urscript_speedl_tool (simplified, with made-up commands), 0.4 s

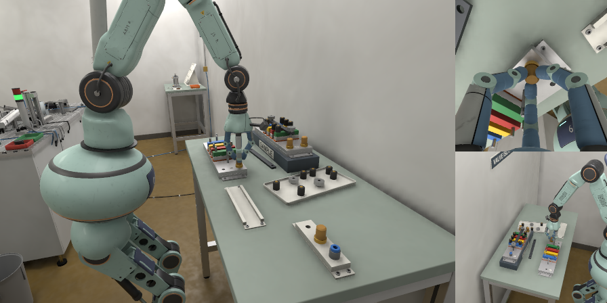R 24 329 821, -1 100 0, -89 0 -46, 14, tips 0 -14 146, 14 7 146, -14 7 146. Base. Camera 390, -2 35 94, 100 4 0

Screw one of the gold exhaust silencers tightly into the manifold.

speedl(in_tool([0.000, -0.001, -0.001, 0.00, 0.00, -0.22]), a=5)
rq_move(214)
set_thumb([0.000, -0.035, 0.011])
set_index([0.042, 0.020, 0.016])
set_middle([-0.039, 0.022, 0.015])
set_base([0.000, 0.000, 0.000])
